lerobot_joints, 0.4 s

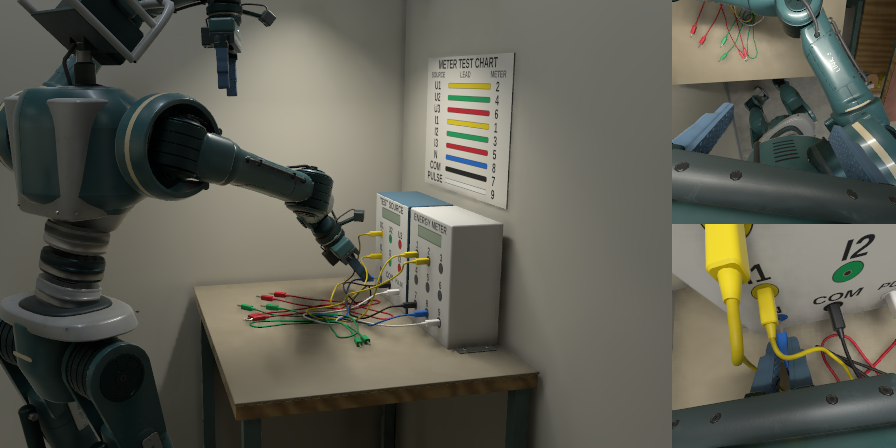R joints 71 11 -93 53 37 -69 93, 671 -159 53, 53 -36 -77, -56 -83 -1, 11. L joints 143 -4 -88 76 -33 92 -144, 257 -132 507, -8 -12 -99, -76 -63 14, 110. Torso joints 482. Base. Camera -770 -1243 520, 76 62 -19, 63 -77 1
{"right_j1.pos": 70.6, "right_j2.pos": 11.0, "right_j3.pos": -93.2, "right_j4.pos": 52.5, "right_j5.pos": 36.6, "right_j6.pos": -69.2, "right_j7.pos": 92.5, "right_grip.pos": 10, "left_j1.pos": 142.5, "left_j2.pos": -4.3, "left_j3.pos": -88.2, "left_j4.pos": 76.0, "left_j5.pos": -33.2, "left_j6.pos": 92.0, "left_j7.pos": -144.1, "left_grip.pos": 100, "t1.pos": 481.8, "forward.pos": 0.0, "left.pos": 0.0, "turn_left.pos": 0.0}

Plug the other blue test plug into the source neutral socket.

{"right_j1.pos": 70.6, "right_j2.pos": 9.5, "right_j3.pos": -92.4, "right_j4.pos": 46.9, "right_j5.pos": 37.6, "right_j6.pos": -66.2, "right_j7.pos": 89.2, "right_grip.pos": 0, "left_j1.pos": 142.4, "left_j2.pos": -4.4, "left_j3.pos": -88.3, "left_j4.pos": 75.7, "left_j5.pos": -33.2, "left_j6.pos": 92.1, "left_j7.pos": -144.3, "left_grip.pos": 100, "t1.pos": 481.8, "forward.pos": 0.0, "left.pos": 0.0, "turn_left.pos": 0.0}
